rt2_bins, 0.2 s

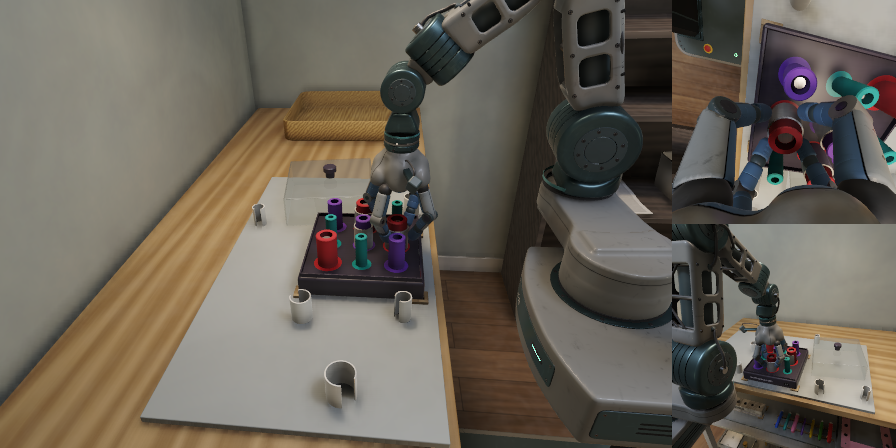R 360 -194 98, 1 0 -100, 84 -54 1, 49, tips 0 -34 157, 35 0 157, 0 34 158, -33 0 158. Base. Camera 370 536 552, 12 -84 -52, -99 -12 -4

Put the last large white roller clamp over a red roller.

0 129 131 149 128 128 132 157 128 128 128 126 128 128 128 128 128 129 128 128 128 128 128
